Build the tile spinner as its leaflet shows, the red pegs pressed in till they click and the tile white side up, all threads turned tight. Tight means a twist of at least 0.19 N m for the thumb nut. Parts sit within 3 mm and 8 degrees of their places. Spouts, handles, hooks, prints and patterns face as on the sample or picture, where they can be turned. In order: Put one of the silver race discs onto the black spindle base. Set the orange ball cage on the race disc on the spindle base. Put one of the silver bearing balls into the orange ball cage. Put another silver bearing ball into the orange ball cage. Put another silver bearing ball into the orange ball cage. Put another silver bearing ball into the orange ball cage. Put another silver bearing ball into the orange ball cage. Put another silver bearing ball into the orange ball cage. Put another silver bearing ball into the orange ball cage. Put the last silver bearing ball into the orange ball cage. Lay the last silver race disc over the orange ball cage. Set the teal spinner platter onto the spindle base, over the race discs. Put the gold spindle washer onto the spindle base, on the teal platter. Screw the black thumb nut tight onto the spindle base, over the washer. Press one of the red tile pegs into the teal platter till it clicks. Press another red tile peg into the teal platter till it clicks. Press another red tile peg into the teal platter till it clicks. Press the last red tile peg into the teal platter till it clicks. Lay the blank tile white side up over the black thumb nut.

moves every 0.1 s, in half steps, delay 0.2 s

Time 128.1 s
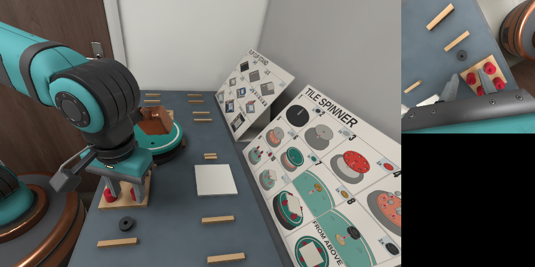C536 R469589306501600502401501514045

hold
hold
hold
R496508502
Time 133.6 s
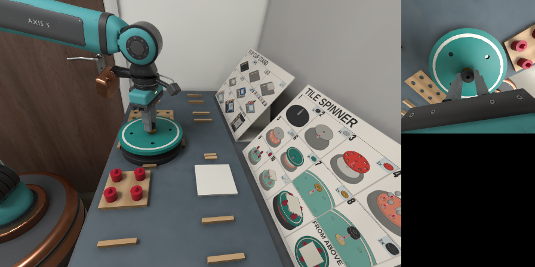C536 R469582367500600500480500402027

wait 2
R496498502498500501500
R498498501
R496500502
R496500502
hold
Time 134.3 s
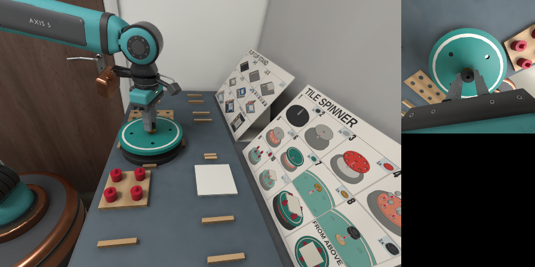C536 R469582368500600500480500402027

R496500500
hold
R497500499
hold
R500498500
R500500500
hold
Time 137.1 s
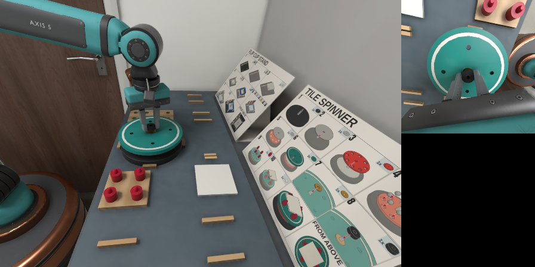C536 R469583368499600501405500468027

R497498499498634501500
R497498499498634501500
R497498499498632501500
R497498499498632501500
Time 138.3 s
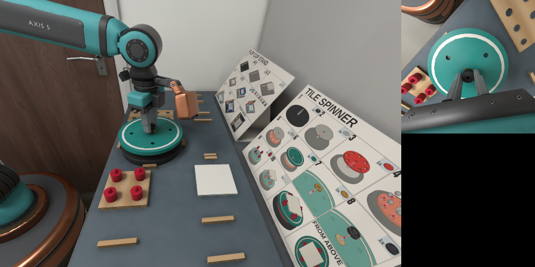C536 R469583368500600501552499585027

R498498501500632500500
R497498499500632500500
R497498499500630500500
R497498499500628500500
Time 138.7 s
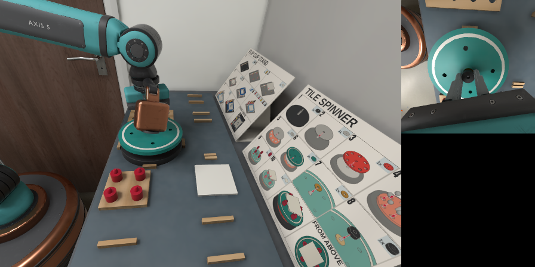C536 R469583368501600500598499520027

R498498501500606500500
R498498501500578500500
R498498501500554500500
R498498501500546500500
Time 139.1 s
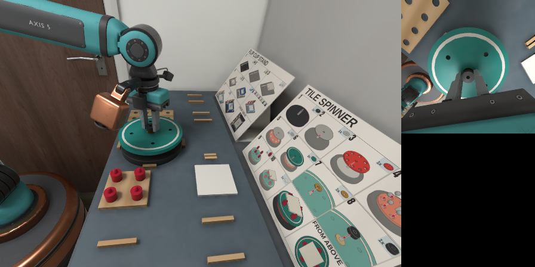C536 R469583368501600500589499454027

R497498499500544500500
R497498499500544500500
R497498499500552500500
R497498499500580500500
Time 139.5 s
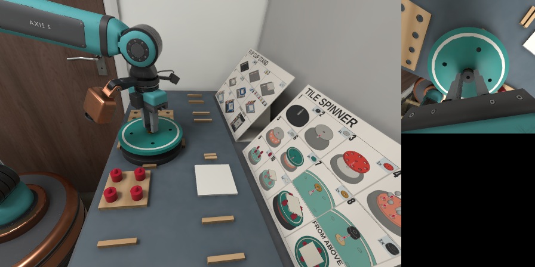C536 R469583368500600500573499431027

R498498501500600500500
R498498501500580500500
R498498501500542500500
hold
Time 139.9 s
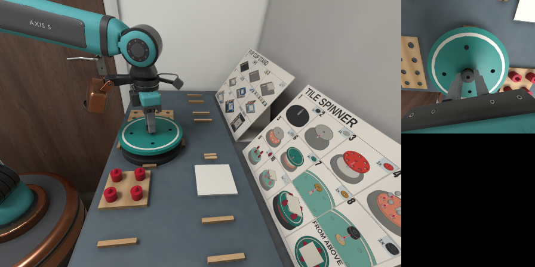C536 R469583368500600499530499405027

hold
hold
R497498499500454500510
R499498498500408500500
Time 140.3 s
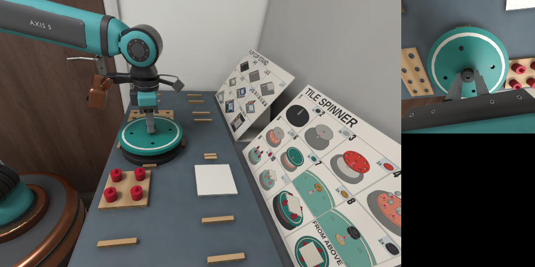C536 R469583368500600499525499403027

R498498501500374500500
R498496501500368500500
R496496502500368500500
R498496501499368498500
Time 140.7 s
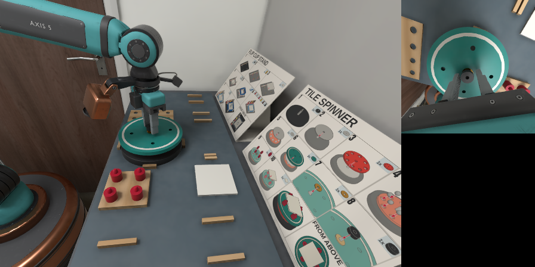C536 R469584368500600500578500437037

R498498501499370498500
R496498502499368498500
R496498502500368500500
R496496502500368500500
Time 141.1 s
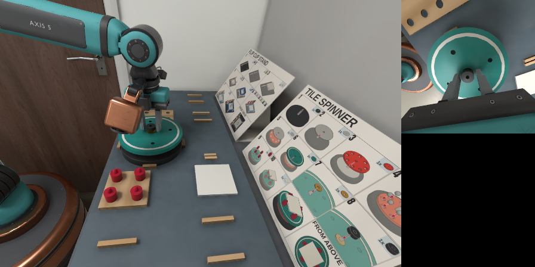C536 R469584368500600500599500513037

R498496501500370500500
R498496501502370499500
R498498501502368499500
R496498500502368499500
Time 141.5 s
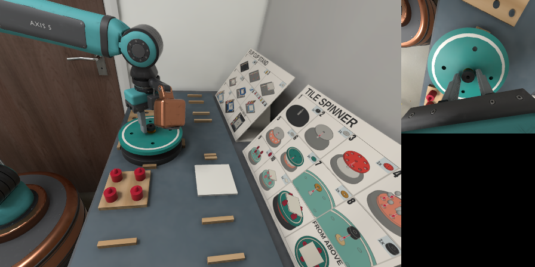C536 R469583368500600500559500581037

R496498500499368498500
R496496500499368498500
R498496501500368500500
R498496501500368500500
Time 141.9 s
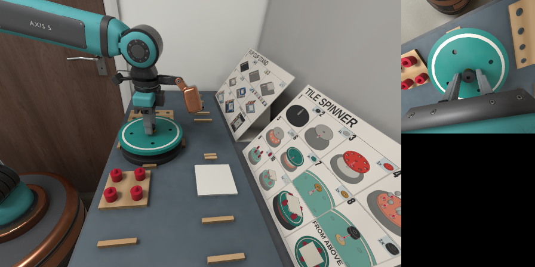C536 R469584368500600500481500598037

R498498501502370499500
R498498501502370499500
R498498501501370502500
R498498501500368500500
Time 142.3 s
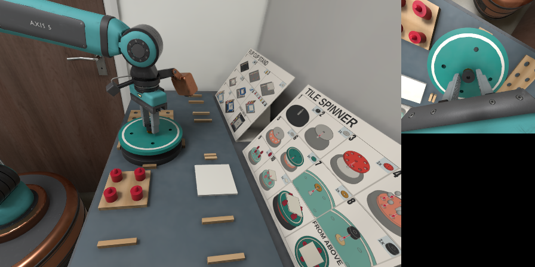C536 R469583368500600500416500554037

R498498501500368500500
R496496500500368500500
R497496499500368500500
R498496501500368500500
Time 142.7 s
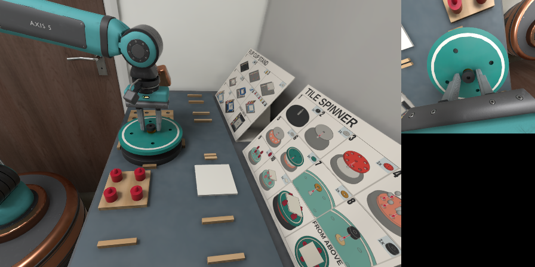C536 R469584368500600500403500476037

R498498501500368500500
R498498501498368501500
R496498502498390501500
R498496501498432501500
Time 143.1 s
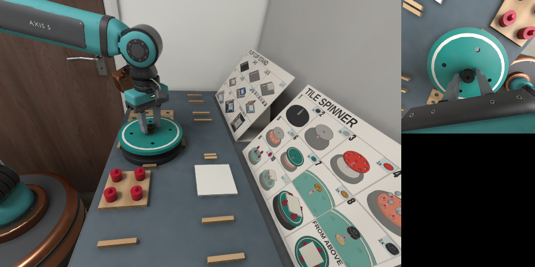C536 R469584368500600500452500412037

hold
hold
hold
R496498502500546500486
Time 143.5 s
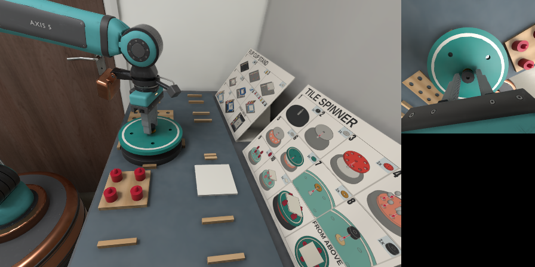C536 R469583368500600499480499402037

R496498502500590500500
R496498500500626500500
R496498500500632500500
R496498502500614500500
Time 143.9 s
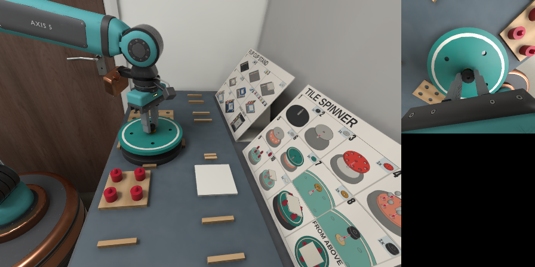C536 R469583368500600499441499419028

R496498502500584500500
R498498501500558500500
R498498501500546500500
R498498501500544500500
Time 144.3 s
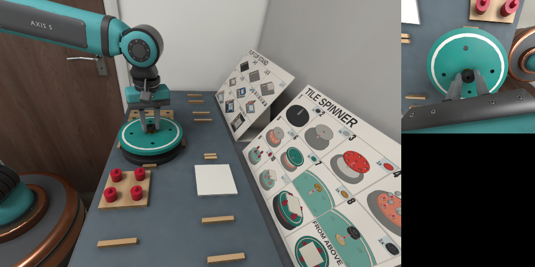C536 R469583368499600500406499466028

R498498501500544500500
R498498501500552500500
R498498501500576500500
R498498501500604500500
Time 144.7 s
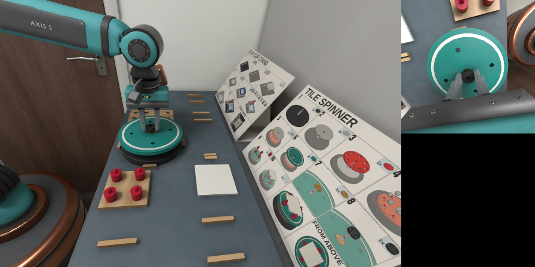C536 R469583368499600500400499494028

R498498501499624498500
R498498501499630498500
R498498501499632498500
R498498501500632500500
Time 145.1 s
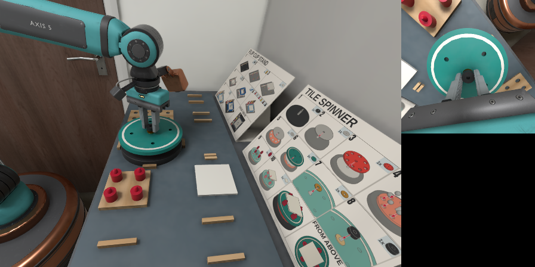C536 R469583368499600500419499559028

R498498501500616500500
R500498500499586498500
R500498500500560500500
R500498500500546500500
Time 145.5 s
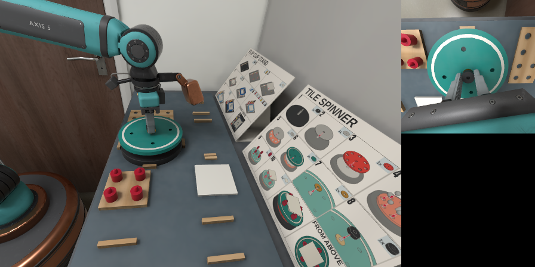C536 R469584368500600501478499598028

R500498500500544500500
R500498500499544498500
R500498500500546500500
R500498500500570500500
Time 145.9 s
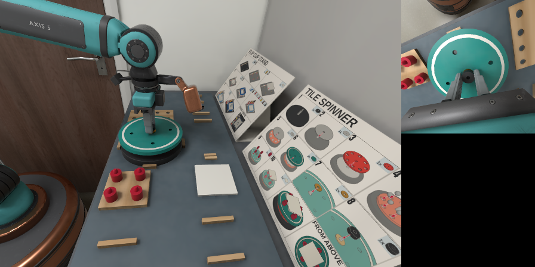C536 R469584368500600501507499600028

R500498500500598500500
R500498500499622498500
R500498500499630498500
R499498498500616500500
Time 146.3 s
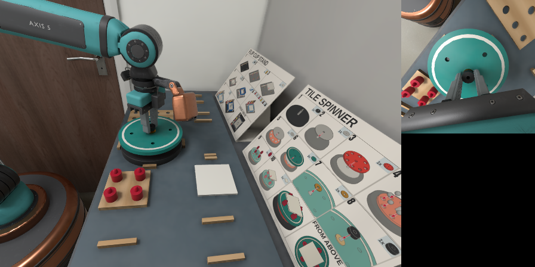C536 R469584368500600501557499582028

R499498498500586500500
R499498498498560501500
R499498498498546501500
R499498498498544501500
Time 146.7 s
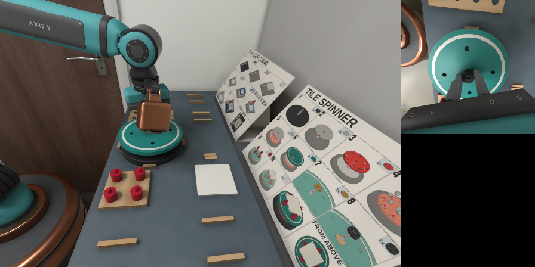C536 R469584368500600501593500536028

R499498498500544500500
R499498498500546500500
R499498498498570501500
R499498498498600501500
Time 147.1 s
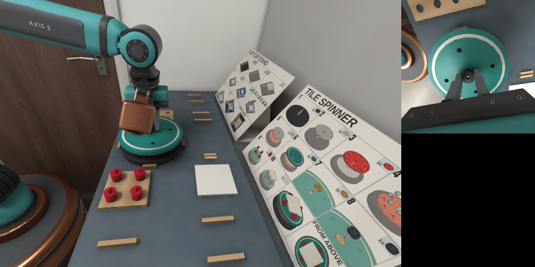C536 R469584368500600501600499509028

R499498498498622501500
R497498499498630501500
R497498499500614500500
R497498499500586500500
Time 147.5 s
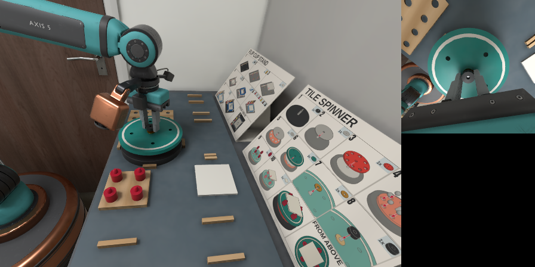C536 R469584368501600500583499445028

R497498497500560500500
R497498499500548500500
R497498499500544500500
R497498499500542500500
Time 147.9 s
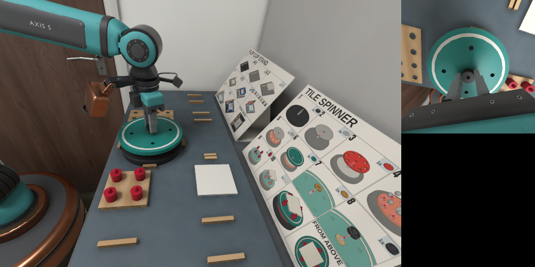C536 R469584368501600500550499413028

R497498499500540500500
R497498499500530500500
hold
hold
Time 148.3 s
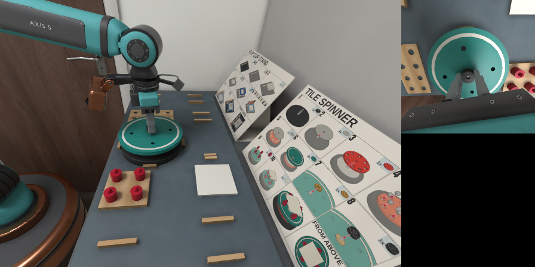C536 R469584368500600500527499404028

hold
R497498499500454500510
R497498499500408500509
R497498499500374500500
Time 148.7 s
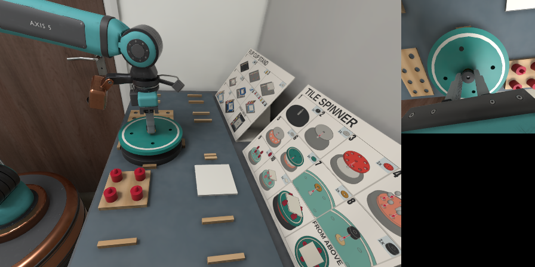C536 R469584368500600500530499405036

R496498502500368500500
R496498502500368500500
R496498502500368500500
R498496501499368498500
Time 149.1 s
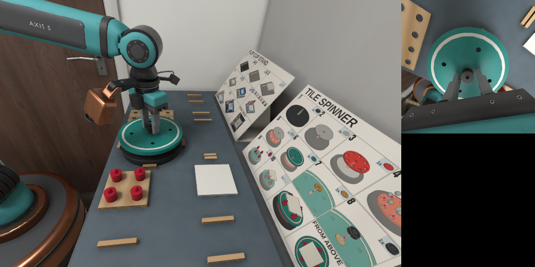C536 R469584368500600500589500454037

R498496501499368498500
R498496501499368498500
R496498502499370498500
R496498502499370498500
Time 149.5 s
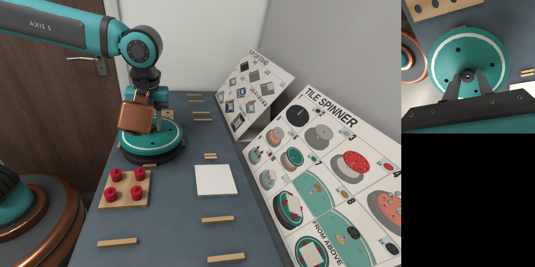C536 R469584368500600500594500533037

R496498502500368500500
R498496501500368500500
R498498501500368500500
R497496499502370499500
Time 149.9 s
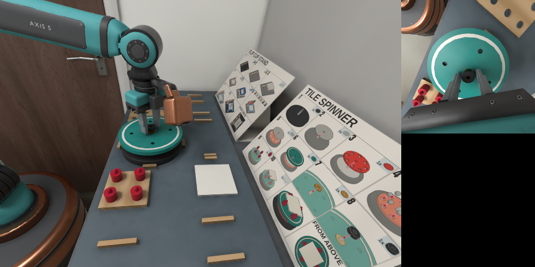C536 R469584368500600500540500591037

R496496500502368499500
R497496499502368499500
R498498501500368500500
R498498501500370500500
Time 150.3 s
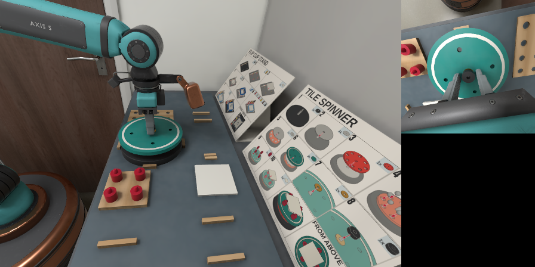C536 R469584368500600500461499592037

R498498501500370500500
R496498502502368499500
R496496500502368499500
R498496501500368500500
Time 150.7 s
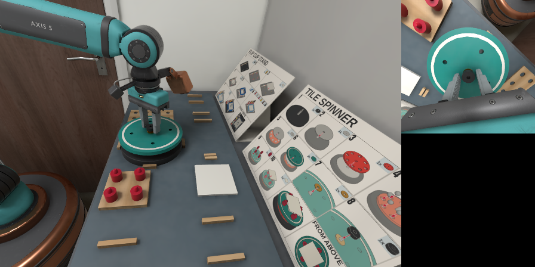C536 R469584368500600500407500536037

R498496501500368500500
R498498501500368500500
R497498499500370500500
R497498499498370501500
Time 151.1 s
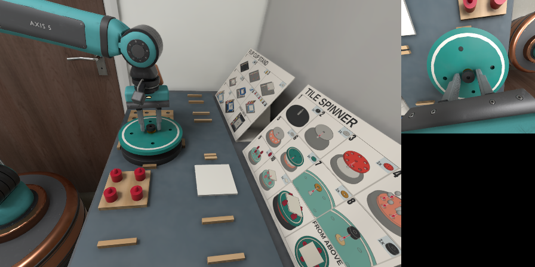C536 R469584368500600500410500456037

R498498501498368501500
R499498503498388501500
R498496501500432500500
hold
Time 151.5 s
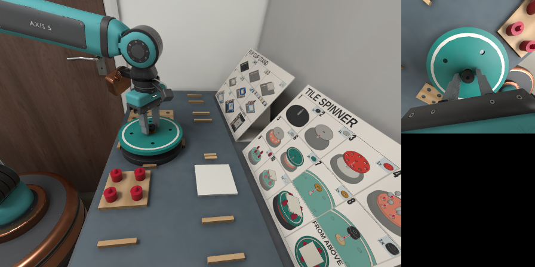C536 R469584368500600500468500405037

R496496500500496500500
R496498502
hold
R498498501500520500486
R498498501500562500500
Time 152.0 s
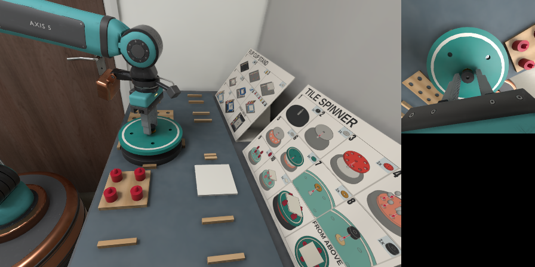C536 R469584368500600500480500402037

R498498501500604500500
R497498499500628500500
R497498499500632500500
R498498501500632500500
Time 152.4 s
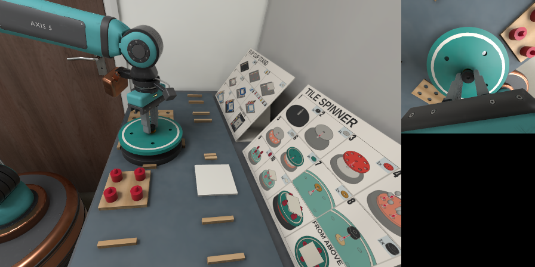C536 R469584368500600500442499418027

R498498501500632500500
R498498501500632500500
R498498501500632500500
R498498501500630500500
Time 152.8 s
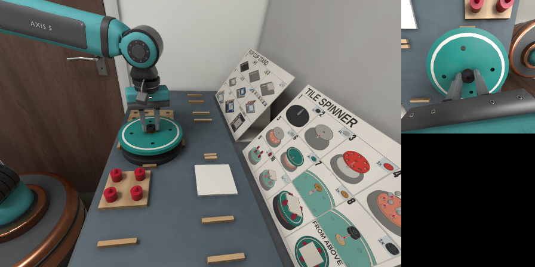C536 R469584368500600500401499486027

R498498501500630500500
R498498501500618500500
R498498501500590500500
R498498501500562500500
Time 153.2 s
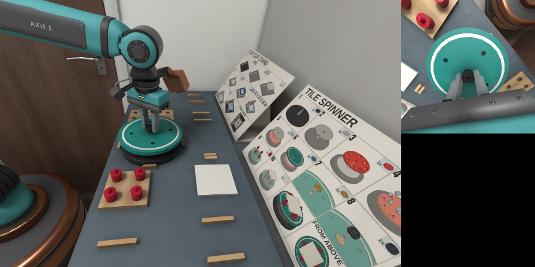C536 R469584368499600500421499562027

R498498501500548500500
R498498501500544500500
R498498501500544500500
R498498501500544500500
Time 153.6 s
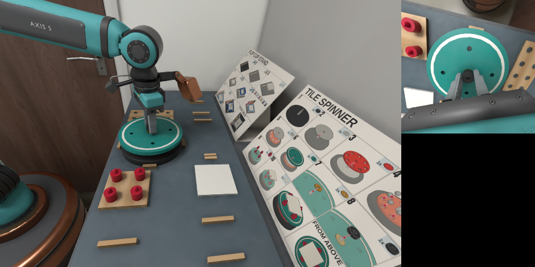C536 R469584368499600501453499588027

R498498501499566498500
R500498500499596498500
R500498500500620500500
R500498500500630500500
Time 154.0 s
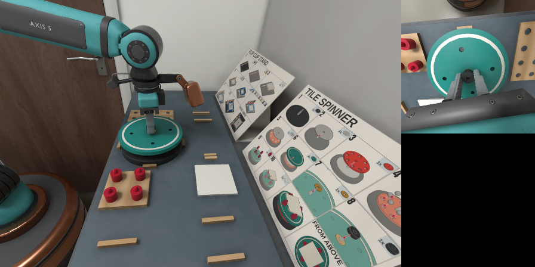C536 R469584368500600501485499599027

R500498500499632498500
R500498500497632499500
R499498498498632501500
R499498498498632501500
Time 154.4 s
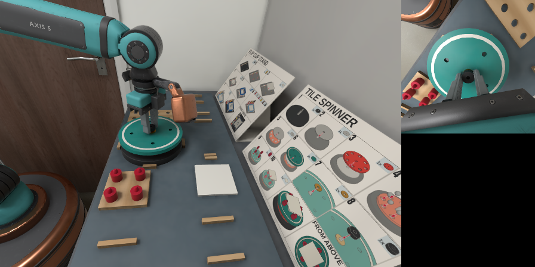C536 R469584368500600501560499580027

R499498498498626501500
R499498498498600501500
R497498499498572501500
R497498499500552500500
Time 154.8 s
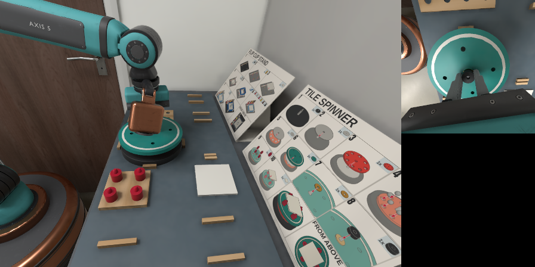C536 R469584368500600501599499513027

R497498499500544500500
R497498499500542500500
R497498499500542500500
R497498499500558500500
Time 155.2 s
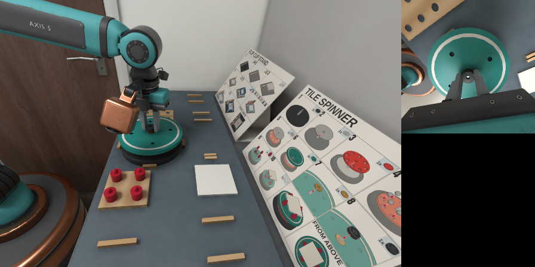C536 R469584368501600500598499479026

R497498499500586500500
R497498499500612500500
R497498499500626500500
R497498499500624500500
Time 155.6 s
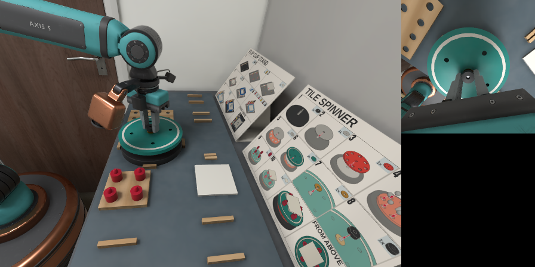C536 R469584368501600500581499441026

R497498499500586500500
R497498499500544500500
hold
hold
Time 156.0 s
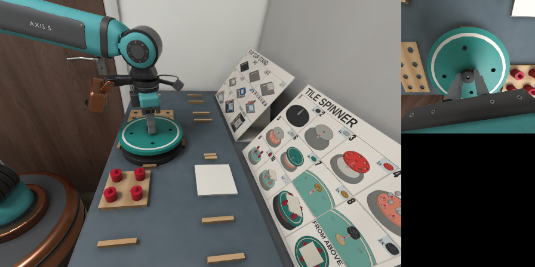C536 R469584368501600500527500404026

hold
R497498499500454500510
R497498499500408500500
R497498499500372500500
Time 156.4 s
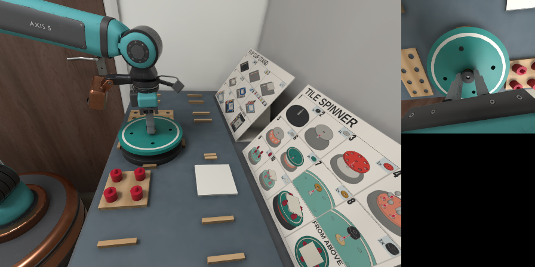C536 R469584368500600500525500403026

R498496501498368501500
R496496502498368501500
R497496503500368500500
R496498502500368500500
